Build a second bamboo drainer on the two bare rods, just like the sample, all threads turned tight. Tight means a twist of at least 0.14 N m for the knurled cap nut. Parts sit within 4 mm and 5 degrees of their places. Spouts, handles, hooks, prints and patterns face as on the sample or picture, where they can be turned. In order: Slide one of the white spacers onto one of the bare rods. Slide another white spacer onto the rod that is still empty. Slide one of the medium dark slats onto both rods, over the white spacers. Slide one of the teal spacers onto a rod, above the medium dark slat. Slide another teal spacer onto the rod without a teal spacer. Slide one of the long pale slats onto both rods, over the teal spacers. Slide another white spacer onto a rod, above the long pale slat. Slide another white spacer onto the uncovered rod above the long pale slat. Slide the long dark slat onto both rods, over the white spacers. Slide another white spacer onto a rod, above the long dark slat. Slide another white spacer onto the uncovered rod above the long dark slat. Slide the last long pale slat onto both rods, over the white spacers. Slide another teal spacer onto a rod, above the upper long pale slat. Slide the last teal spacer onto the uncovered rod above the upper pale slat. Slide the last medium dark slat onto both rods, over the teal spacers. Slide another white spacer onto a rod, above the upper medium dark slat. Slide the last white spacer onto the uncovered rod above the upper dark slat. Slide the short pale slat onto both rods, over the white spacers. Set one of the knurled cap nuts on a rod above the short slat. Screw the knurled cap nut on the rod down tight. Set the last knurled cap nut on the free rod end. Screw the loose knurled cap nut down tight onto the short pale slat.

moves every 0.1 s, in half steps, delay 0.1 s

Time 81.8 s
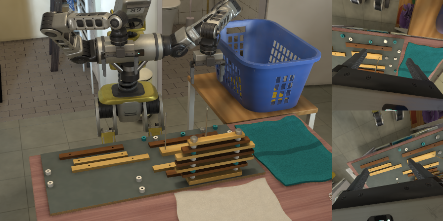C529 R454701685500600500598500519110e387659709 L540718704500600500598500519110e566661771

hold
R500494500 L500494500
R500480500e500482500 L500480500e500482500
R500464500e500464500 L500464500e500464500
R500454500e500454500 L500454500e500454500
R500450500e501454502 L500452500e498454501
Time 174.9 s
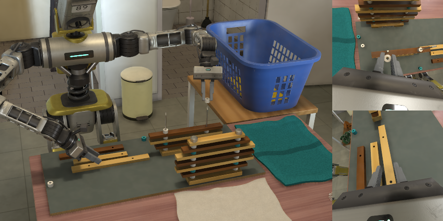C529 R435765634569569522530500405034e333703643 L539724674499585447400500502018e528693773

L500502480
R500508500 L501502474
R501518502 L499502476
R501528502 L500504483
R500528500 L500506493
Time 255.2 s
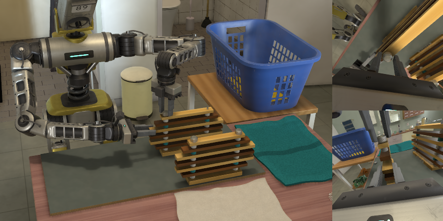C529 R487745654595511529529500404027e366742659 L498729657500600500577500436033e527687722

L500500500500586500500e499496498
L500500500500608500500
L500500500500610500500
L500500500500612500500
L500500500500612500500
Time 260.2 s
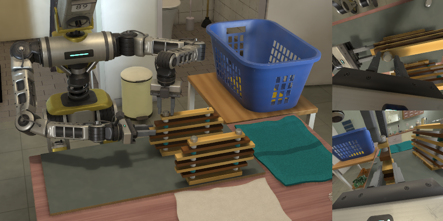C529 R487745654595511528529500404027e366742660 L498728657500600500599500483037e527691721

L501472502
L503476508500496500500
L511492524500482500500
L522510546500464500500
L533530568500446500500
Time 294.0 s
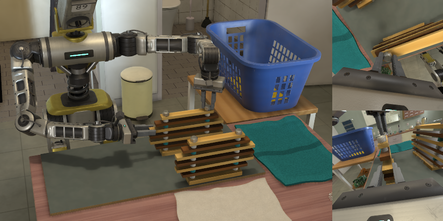C529 R487745654595511529529500404027e366742660 L539729669500600500414500550025e532691739

L500500500500610500500
L500500500500610500500
L500500500500610500500
L500500500500610500500
L500500500500610500500
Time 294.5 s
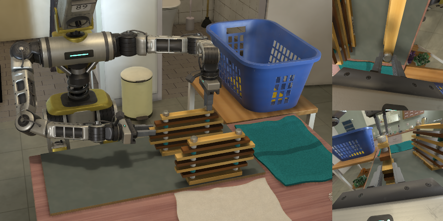C529 R487745654595511529529500404027e366742660 L539729669500600500497500600026e532692739

L500500500500608500500
L500500500500598500500e498492501
L500500500500586500500
L500500500500564500500
L500500500500540500500
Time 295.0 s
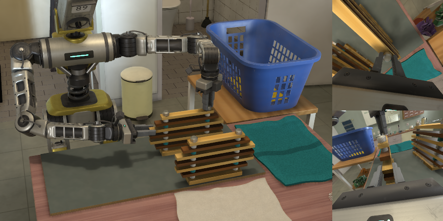C529 R487745654595511529529500404027e366742659 L539729669500600500571500571025e532691739

L500500500500524500500
L500500500500514500500
hold
L500500500500504500500
hold
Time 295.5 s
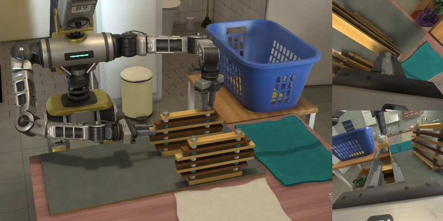C529 R487745654595511529529500404027e366742659 L539729669500600500578500563025e532691739

hold
L500500500500506500505
L500500500500510500500
L500500500500522500500
L500500500500532500500
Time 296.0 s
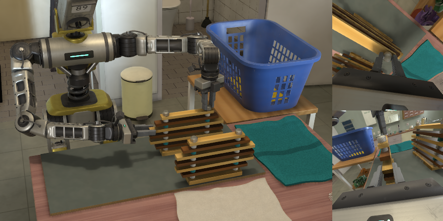C529 R487745654595511529529500404027e366742659 L539729669500600500582500557025e532691739

L500500500500538500500
L500500500500538500500
L500500500500532500500
L500500500500524500500
L500500500500514500500
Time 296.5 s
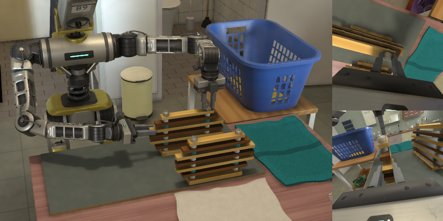C529 R487745654595511529529500404027e366742659 L539729669500600500595500530025e532691739

L500500500500508500500
hold
hold
L500500500500500500512
R500500500500498500519 L500498500
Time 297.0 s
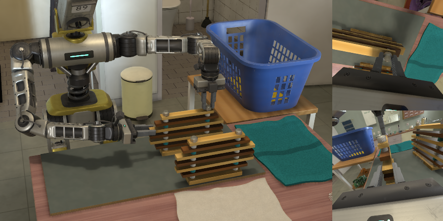C529 R487745654595511529529500404027e366742659 L539729669500600500596500527033e532691739

L500486500
R498498501 L500474500
R492494499 L498472501
R482490496 L498476504500498500500
R472482496 L497476517500492500500
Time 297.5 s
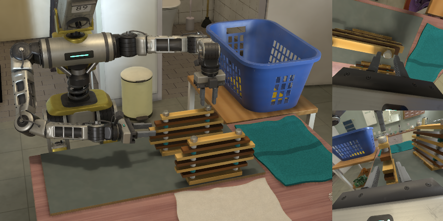C529 R485744653595511529530500404046e364742658 L539724670500600500596500528036e532690738

R467472502498500504500 L494478532500482500524
R476464518497500512500 L490482550500472500500
R492456536495500521514 L485486561500466500500
R507450557493500528500 L484488566500464500500
R517448570491500532500 L484490566501462502500
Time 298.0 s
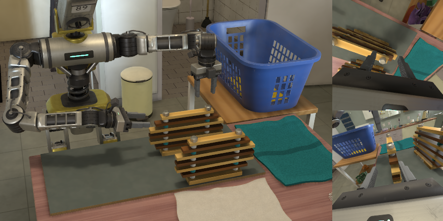C529 R481735659593522529529500404060e358732651 L536719681500600500588500548060e532690747

R521448576491500534500 L484490566501462502500
R524448577491500534500e562380487 L486492565501464502500
R526450575492500533500e574404505 L486494555500470500500
R524452569493500530500 L489494543500478500500
R518460559493500528500 L494496529501484502500
